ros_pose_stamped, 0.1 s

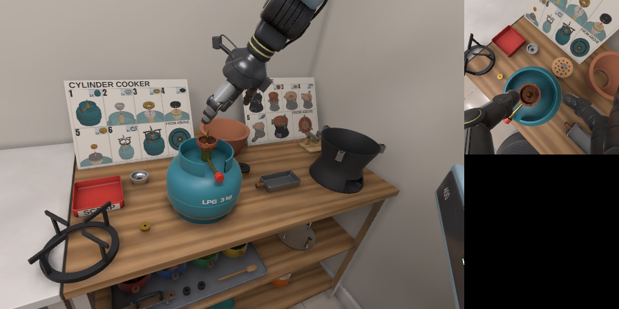R 693 -29 305, 47 5 -88, 12 -99 0, 72, tips 0 -49 175, 30 122 159, 0 46 178, -30 125 157. Camera 363 493 552, 39 -76 -52, -85 -52 11
pose: {position: {x: 0.6931, y: -0.0294, z: 0.3049}, orientation: {x: -0.968, y: -0.057, z: -0.246, w: 0.013}}
gripper: {position: 0.0718}
thumb: {thumb_x: 0.0000, thumb_y: -0.0489, thumb_z: 0.1755}
index: {index_x: 0.0303, index_y: 0.1223, index_z: 0.1592}
middle: {middle_x: 0.0000, middle_y: 0.0462, middle_z: 0.1779}
ring: {ring_x: -0.0303, ring_y: 0.1246, ring_z: 0.1566}

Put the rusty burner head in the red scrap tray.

pose: {position: {x: 0.6952, y: -0.0033, z: 0.2958}, orientation: {x: -0.966, y: -0.065, z: -0.249, w: 0.017}}
gripper: {position: 0.0720}
thumb: {thumb_x: 0.0000, thumb_y: -0.0490, thumb_z: 0.1755}
index: {index_x: 0.0303, index_y: 0.1255, index_z: 0.1560}
middle: {middle_x: 0.0000, middle_y: 0.0463, middle_z: 0.1778}
ring: {ring_x: -0.0303, ring_y: 0.1240, ring_z: 0.1566}
